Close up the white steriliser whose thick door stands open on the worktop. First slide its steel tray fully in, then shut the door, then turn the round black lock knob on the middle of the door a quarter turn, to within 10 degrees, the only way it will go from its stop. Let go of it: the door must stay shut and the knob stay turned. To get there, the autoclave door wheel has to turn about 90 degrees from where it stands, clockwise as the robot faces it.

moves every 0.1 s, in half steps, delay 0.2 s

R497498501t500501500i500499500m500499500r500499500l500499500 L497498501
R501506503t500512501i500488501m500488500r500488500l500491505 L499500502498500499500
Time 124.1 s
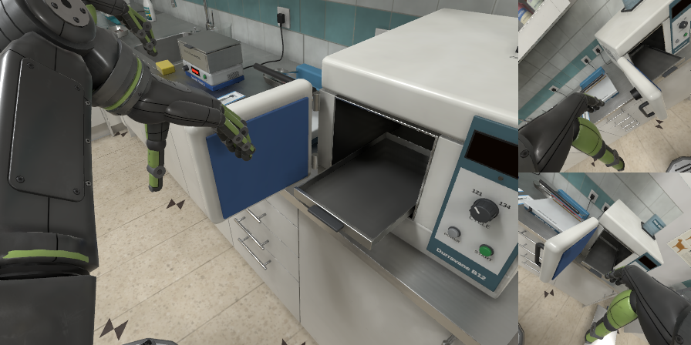C539 R472567337500600500581500558096t515488623i521606624m504606625r487607622l472604602e462552256 L432549397500600500418500442096t515512623i521394624m504394625r487393622l472396602e357524434

R507518505t500511501i500487501l500492504 L501502503496500499500
R517542507501500498500i500494501m500488500r500489500 L504504505491502499500
R528566509t500505500i500497500m500495500l501496502 L510508507487502498500
R534584511502500497500t500505501i500497500m500499500 L516514509482502497500
R535592512502502497500t500511501i500493500m500499500 L521518512476502496500
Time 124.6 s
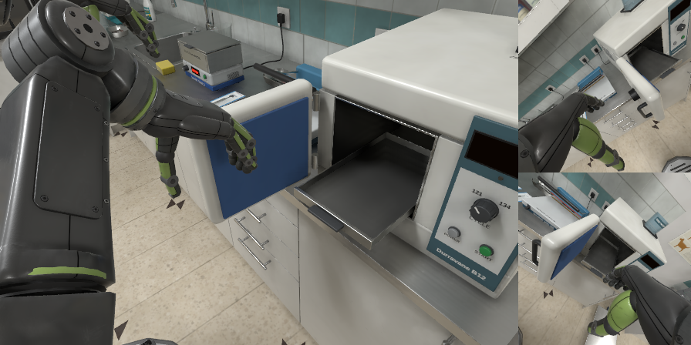C539 R475574338500600500581500558080t515499624i521595626m504593625r488594622l472594607e463555256 L433550398501600495418498443096t515512623i521394624m504394625r487393622l472396602e358525435

R536598515502502497500t500501500i500499500e506540485 L525520513472504495500
R535596517502500497500 L527522514470504494500
R533594518503500495500t500495499 L529524515467504494500
R535594520 L529526515467504494500
R540592523502500497500 L529526515467504494500
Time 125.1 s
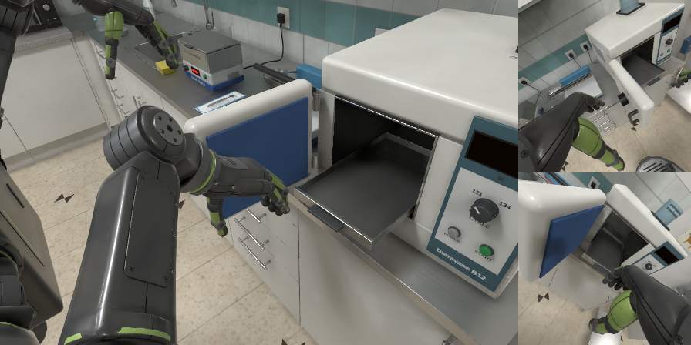C539 R485599342502600502582497558073t515504625i521591626m504592625r488593622l473594607e466566252 L441556400504596471416488447096t515512623i521394624m504394625r487393622l472396602e359533443

R545588526503502495500 L528524512467504494500
R547578530e520512524 L528524512466504493500
R548564536502500497500e523504533 L528526512467504494500
R545542536e523496538 L529526515467504494500
R544522535 L530526513467504494500
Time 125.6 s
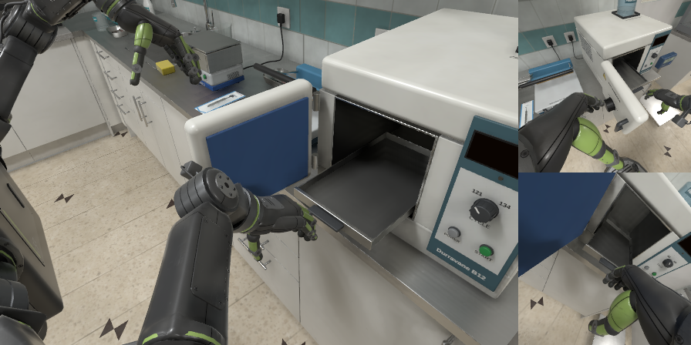C539 R497623349505600504582494557075t515502624i521591626m504592625r488593622l473594607e470573256 L450562402506582443413476456096t515512623i521394624m504394625r487393622l472396602e362546453

R544506535 L528526512467504494500
R543498537 L529526511469504493500
R549496541 L529528511467504494500
R556496549m500502500 L529528511467504494500
R564496555503500499500 L529526511469504496500e513548509
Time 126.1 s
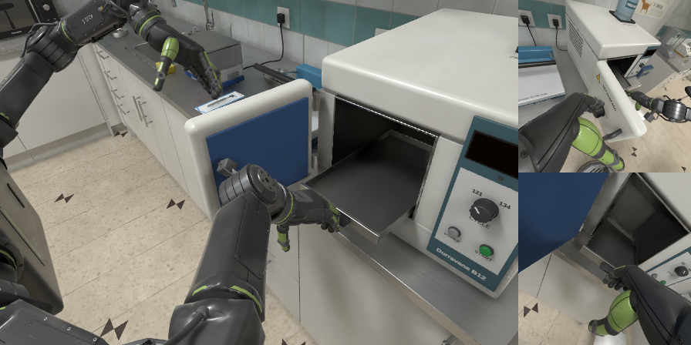C539 R510628359505600504582493557074t515502624i521591626m504590625r488593622l473594607e475572266 L459569404507561421410470468096t515512623i521394624m504394625r487393622l472396602e364560459

R566496556m500503500e520492570 L528526509470502494500
R563496553e517494570 L521520508475502495500
R558494550e514498568 L515516506480502498500
R547494540 L510510502487502498500
R535496530 L507506500491502499500
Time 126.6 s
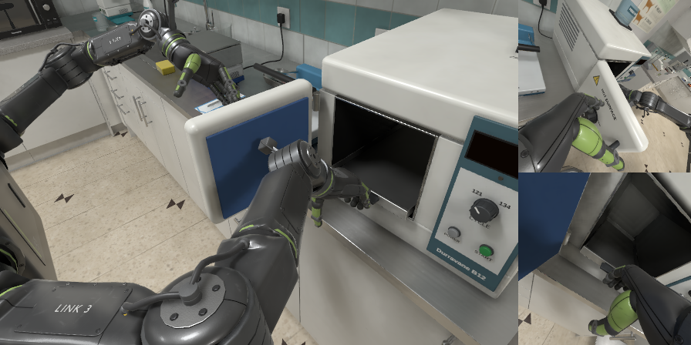C539 R527628373505600505582493557074t515502624i521591626m504591626r488593622l473594607e481570283 L466575406507538408408466480096t515512623i521394624m504394625r487393622l472396602e368573462

R525496520m500502499 L501500498494500498500
R515496513 L498500499498500499500
R509498508m500507500
Rm500511500 L500500500
Rm501514500
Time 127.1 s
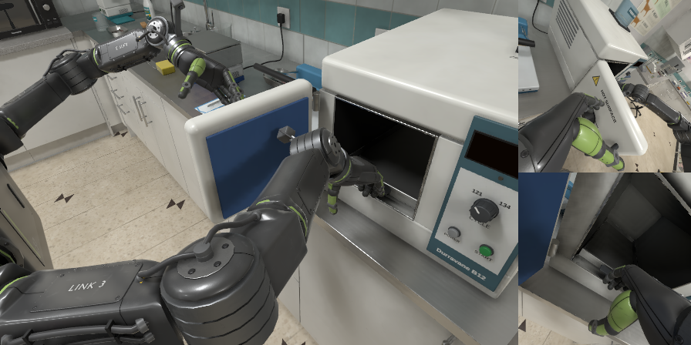C539 R535628379505600505582493557071t515502624i521591626m504584625r488593622l473594607e482571293 L468576406506532405408466483096t515512623i521394624m504394625r487393622l472396602e369577462

Rm501516500
R503500502m501518500
Rm501520500
Rm500522499
Rm500523499 L499498504
Rm500524498
Rm500526498
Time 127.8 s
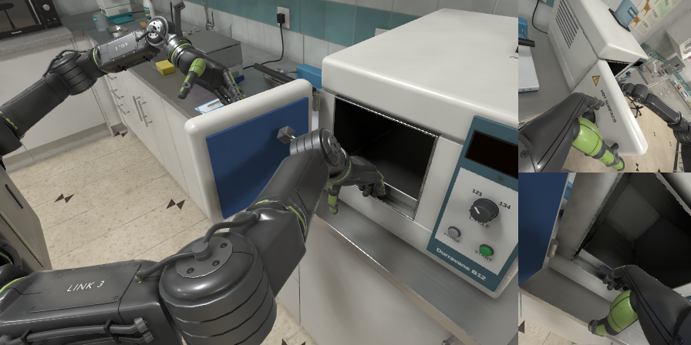C539 R535628379506600505582492557070t515502624i521591626m504584625r488592622l473594607e482571294 L468576406506532406408466482096t515512623i521394624m504394625r487393622l472396602e370577461

Rm500527497
Rm500528497
R505498503m501528496 L502500501
R498498499m501529495 L506502495
R492496490502502501500m501529495 L511504488
R485494473505510503500m500527495 L513502482
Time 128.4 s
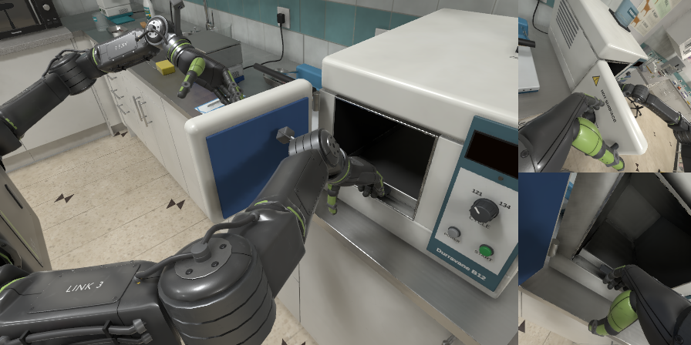C539 R535628379506600505582492557072t515502624i521591626m504588626r488592622l473594607e482571294 L468576406506532406408466482096t515512623i521394624m504394625r487393622l472396602e370577461

R481490453508516503500 L512498476
R481496426513526506500m499510497 L510496468500498500500
R485500409519534508500m499489502 L510496461500496500500
R497502403526542508500m500479504 L513494450501492498500
R510504402530546509500m500481503 L517496437501490498500
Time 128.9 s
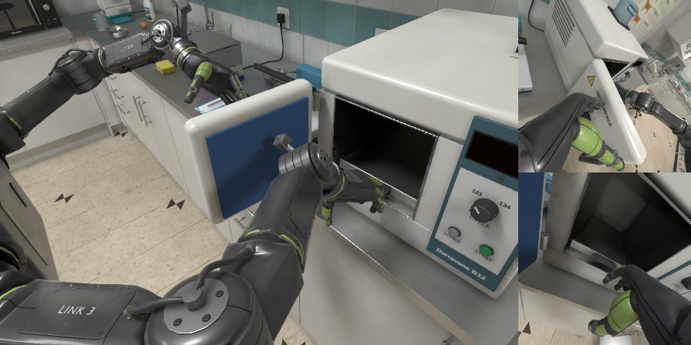C539 R531628368504599513590491542086t515502624i521591626m504615621r488592622l473594607e481571282 L472577401507532406408465481096t515512623i520395624m504394625r487393622l472396602e373576460

R523508404534548511500m500488502 L527498433500490500500i502500500e525470481
R532510412536548511500 L533498438498488499500i503501500
R538510417539546510500m500497500 L538498441498488499500
R539512420540544509500 L540498445500488500500i502500500
R537510429541542507500 L543496449500488500500
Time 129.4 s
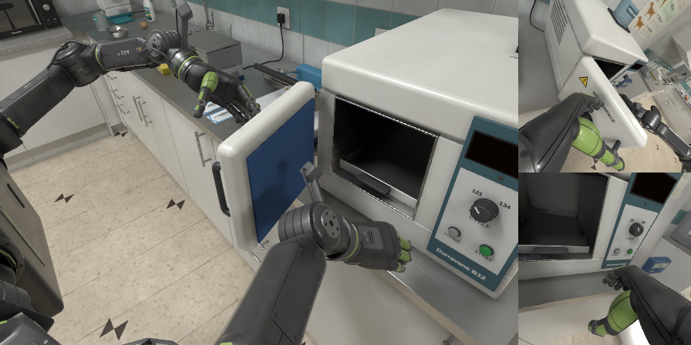C539 R536629344507591540600493498075t515502624i521591626m504593625r488592622l473594607e473579259 L479576386517532407410466472096t515512623i521395624m504394625r487393622l472396602e378569456

R535508439543540508500 L546496454500486500500
R531508451545540509500 L550498459500486500500
R528508463545538509500 L555498463499486497500
R518506478546536510500 L559498468499488497500i501498499e545476446
R507504486547534513500 L560496473500488500500e544480443
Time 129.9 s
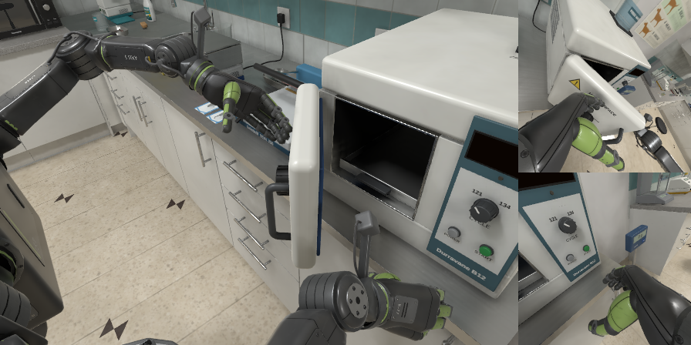C539 R547632328522570568591510460074t515502624i521591626m504592625r488592622l473594607e465585248 L492576373527532409414465462096t515512623i521396625m504394625r487393622l472396602e389561446

R500502493549534514500 L557496481500486500500e542490446
R497502498549532514500 L552498488500486500500i500501500e539498451
R493502500550530515500 L547498491500488500500i500502501e534502455
R492502502551530518500 L542498495500490500500i500504502
R492504502551528521500 L536498498500492500500i500501501
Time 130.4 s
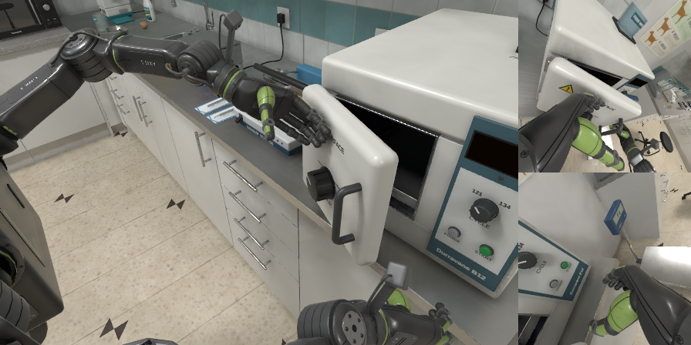C539 R550632325539540583573542446074t515502624i521591626m504591625r488592622l473594607e463587245 L509576367538532413419466452096t515512623i522397624m504394625r487393622l472396602e400557432

R488500506553528522500 L530498499498492499500i499498500
R472490519550526523500 L522498500499494497500i499496499m501498500e519518479
R452478537546524525500 L515498503501496498500e516520484
R433468558542518524500e505494503 L508498503e512518489
R429458575535514520500 L498498503500498500500m500499499e507512497
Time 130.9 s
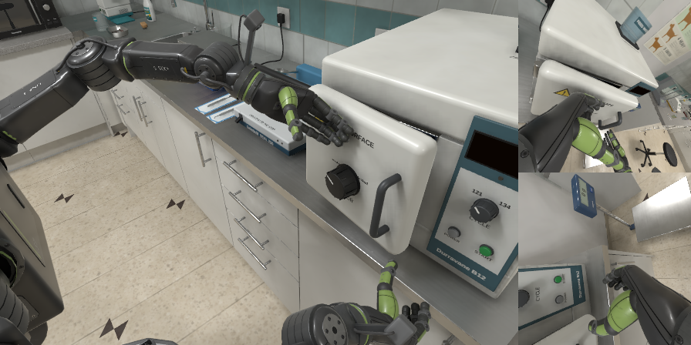C539 R546631328556510582548577458074t515502624i521591626m504592625r488592622l473594607e462589244 L518576366544532416422466447096t515512623i521395624m504394626r487393622l472396602e406559424

R450458589526510515500 L485498504m500499499e496504509
R479466593516508511500 L470496508e487496522
R513476580510504507500 L450496516m500501500
R534488560 L433496526
R534494538 L424498532
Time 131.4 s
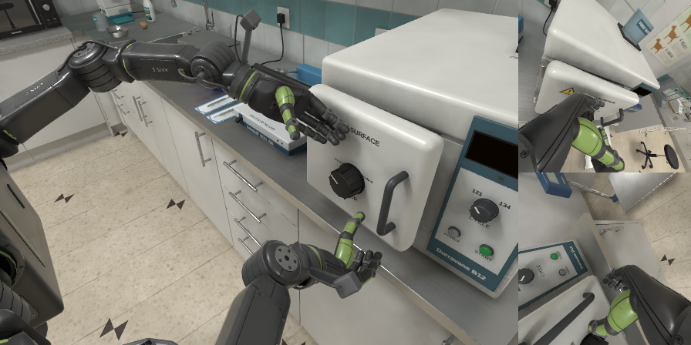C539 R535622349564499577532592475074t515502624i521591626m504591625r488592622l473594607e468587251 L515576368545532416423466446096t515512623i521396625m504393625r487393622l472396602e406561426

R527496524 L420496537
R522496518 L421496540
R519496518 L428498545
R521496522i501501500 L438500544
R524496524i501502500 L451502542e449496535
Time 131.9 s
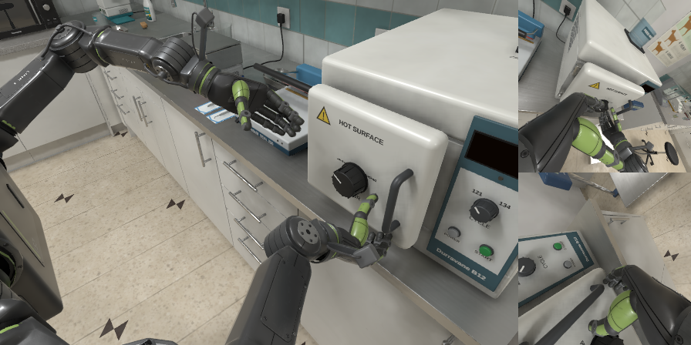C539 R543621356565499576530592475074t515502624i520591625m504591625r488592622l473594607e475587261 L495576377545532416423466446096t515512623i521396625m504394625r487393622l472396602e390555442

R524496529i502502500 L467502533500500500500
R524498529i502502500 L481504523
R521498526 L494504515
hold
Ri502503501
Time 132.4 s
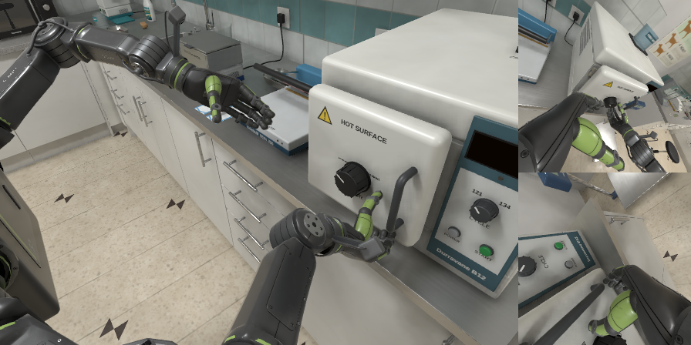C539 R545621358566502575528592473074t515502624i520591625m504591625r488592622l473594607e476586265 L484576385545532417423466445096t515512623i521396625m504394625r487393622l472396602e378554450

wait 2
R515496520i502504501
L508502506
L509504508
L509504508
hold
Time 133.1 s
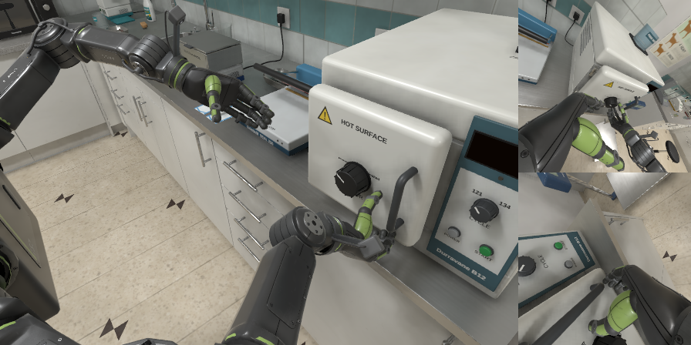C539 R545621358566502575528592473074t515502624i521591625m504591625r488592622l473594607e477586265 L484576385545532417423466446096t515512623i521396625m504394625r487393622l472396602e378555451

Ri502504500
R517498521
hold
R509494518i502505500
R498492513
R482492502505496493500e490498483
R464492492503498495500i500501500
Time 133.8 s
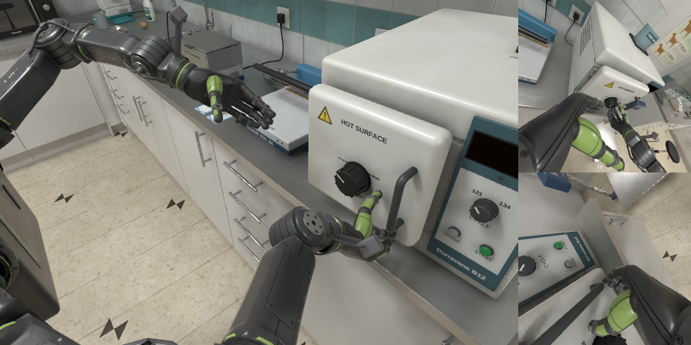C539 R545621358566502575528592473075t515502624i522592626m504591625r488592622l473594607e477586265 L485576385545532417423466446096t515512623i521396625m504394625r487393622l472396602e378555451

R448486488501504496500i498498500 L496496502
R436478490497512493500i498496500 L491494496
R435470506493516493500
R442468528492516494500
R455468547493516495500
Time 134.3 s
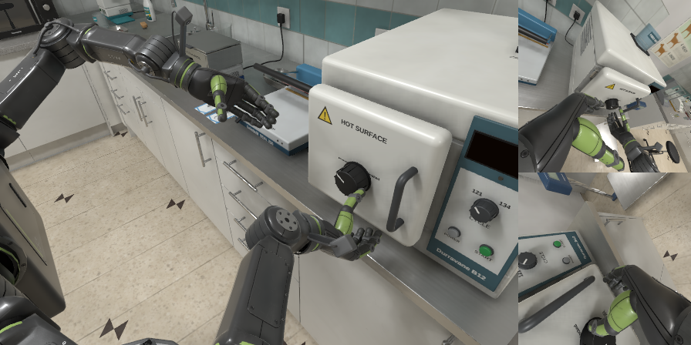C539 R536618357569499573531591472076t515502624i522594626m504591625r488592622l473594607e475586261 L486577386545532416423466446096t515512623i521396625m504394625r487393622l472396602e378555451

R470472554493514495500e529482574
R485478546496510495500e522484564
R496486531498506496500
R500492514
R499496504
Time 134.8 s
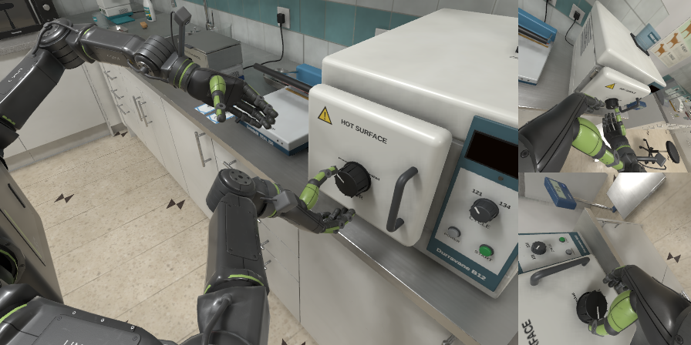C539 R526611367577500563530588463075t515502624i521592626m504591625r488592622l473594607e481582276 L486577387545532416423466446096t515512623i521396625m504394625r487393622l472396602e378555451

hold
R497496501500500500500
Rt500505500i500497500m500496500r500497500l500497501 L497498501
R505496506t500513500i500489500m500488500r500489500l500489502
R515496510t500513500i500489500m500488500r500489500
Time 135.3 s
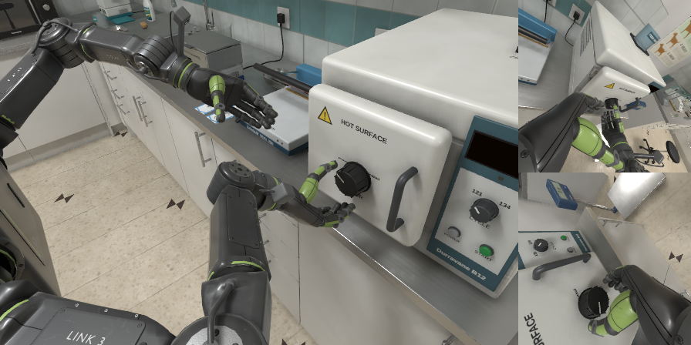C539 R527610369578500562530587462075t515502624i521592626m504591625r488592622l473594607e481582279 L486577386545532417423466446096t515512623i521396625m504394625r487393622l472396602e378555451

R520496514t500512500i500489500m500488500r500489500l500487500
R520496516t500510500i500489500m500490500r500489500l500490500
R514496515500502500500i500496500m500499500r500495500l500497500
R509494511t502522496i499490499m500496499
Rt504535491i499484497m500493498
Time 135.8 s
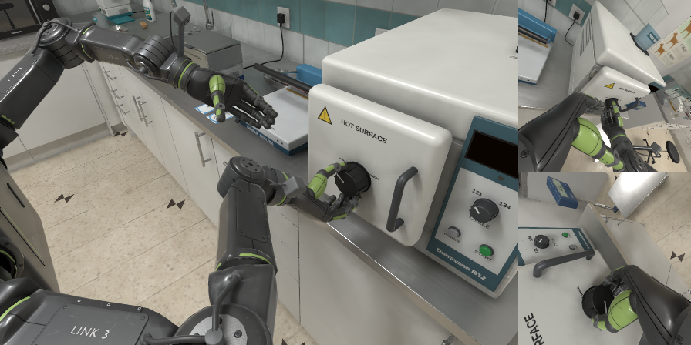C539 R531610372578500562530587462051t515513624i521580626m504578625r488576622l473576609e482582281 L486577386545532417423466446096t515512623i521396625m504394625r487393622l472396602e378555451

hold
R507498505505500503500t504533491i500479496m501488497r500498500l500497500
R507498505513500509500
R507500505527500521500
R507498505540500530500
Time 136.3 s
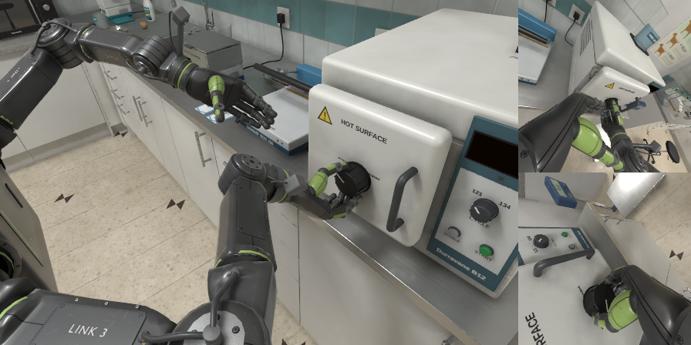C539 R531610372579501562528589464049t515517624i521581625m504580625r488575622l473577609e482582282 L486577386545532417423466446096t515512623i521396625m504394625r487393622l472396602e378555451

R507498505547500538500e491508464
R507500505552500541500e489508463
R507500505552500541500e487508462
R507500507552500541500
R507500507552500541500
